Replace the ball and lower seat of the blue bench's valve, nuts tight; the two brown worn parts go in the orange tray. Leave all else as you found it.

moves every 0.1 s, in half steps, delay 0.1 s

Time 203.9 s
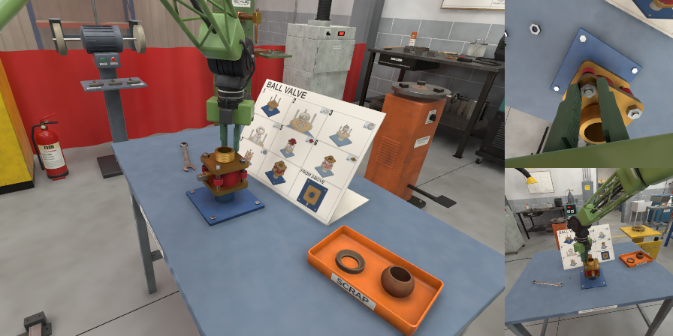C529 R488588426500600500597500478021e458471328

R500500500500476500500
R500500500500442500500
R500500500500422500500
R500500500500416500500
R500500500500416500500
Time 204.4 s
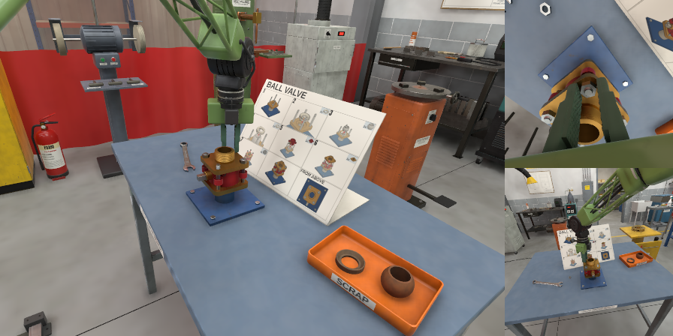C529 R488589426500600500596500528021e458471328

R500500500500418500500
R500500500500442500500
R500500500500474500500
hold
R500500500500500500488
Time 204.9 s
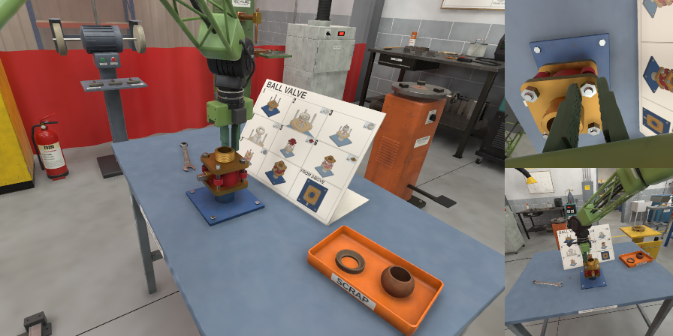C529 R488589426500600500576500565021e458471328

hold
hold
hold
R500500500500502500500
R500500500500524500500
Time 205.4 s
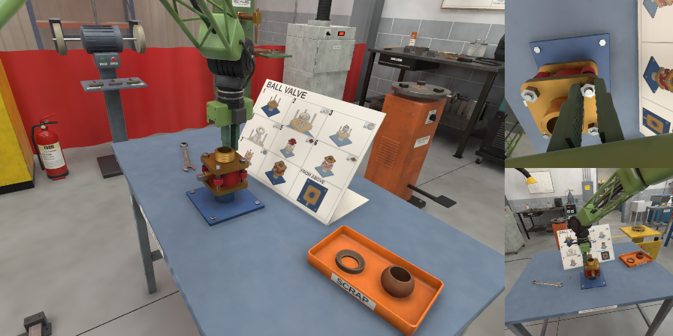C529 R488589426500600500576500565016e458471328

R500500500500556500500
R500500500500578500500
R501500502500582500500
R501500502500584500500
R501500502500584500500
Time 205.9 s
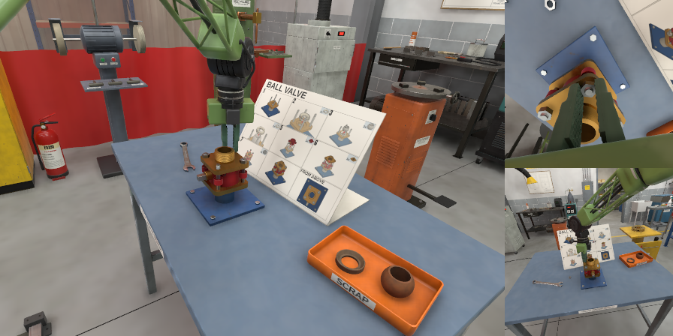C529 R488589426500600500600500507018e458471328

R500500500500584500500
R500500500502584499500
R500500500502584499500
R500500500500582500500
R500500500500568500500
